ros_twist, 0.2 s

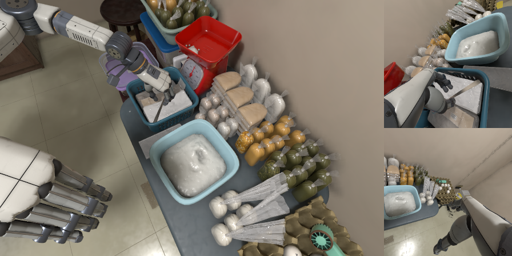R 478 80 431, 0 0 -100, 100 0 0, 96, tips 15 -12 123, 21 106 124, 4 106 125, -13 107 122, -28 104 102. L 433 461 102, 0 0 -100, -100 -3 0, 20, tips 15 -29 124, 24 -65 126, 6 -64 125, -10 -40 66, -22 -40 59. Camera 652 69 712, -11 46 -88, 96 29 3

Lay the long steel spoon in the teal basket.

right_twist: {linear: {x: 0.000, y: 0.000, z: 0.000}, angular: {x: 0.00, y: 0.00, z: 0.00}}
right_gripper: {position: 0.096}
right_thumb: {thumb_x: 0.000, thumb_y: 0.000, thumb_z: 0.000}
right_index: {index_x: 0.000, index_y: 0.000, index_z: 0.000}
right_middle: {middle_x: 0.000, middle_y: 0.000, middle_z: 0.000}
right_ring: {ring_x: 0.000, ring_y: 0.000, ring_z: 0.000}
right_little: {little_x: 0.000, little_y: 0.000, little_z: 0.000}
left_twist: {linear: {x: -0.007, y: -0.008, z: 0.129}, angular: {x: 0.00, y: 0.00, z: 0.00}}
left_gripper: {position: 0.020}
left_thumb: {thumb_x: 0.000, thumb_y: 0.000, thumb_z: 0.000}
left_index: {index_x: 0.000, index_y: 0.000, index_z: 0.000}
left_middle: {middle_x: 0.000, middle_y: 0.000, middle_z: 0.000}
left_ring: {ring_x: 0.000, ring_y: 0.000, ring_z: 0.000}
left_little: {little_x: 0.000, little_y: 0.000, little_z: 0.000}
